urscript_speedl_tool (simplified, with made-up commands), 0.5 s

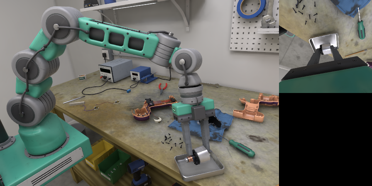R 133 394 442, 5 96 -27, 98 0 19, 43. Camera 466, -4 40 91, 99 11 0

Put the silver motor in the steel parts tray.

speedl(in_tool([0.001, 0.000, 0.001, -0.01, 0.00, 0.02]), a=5)
rq_move(178)
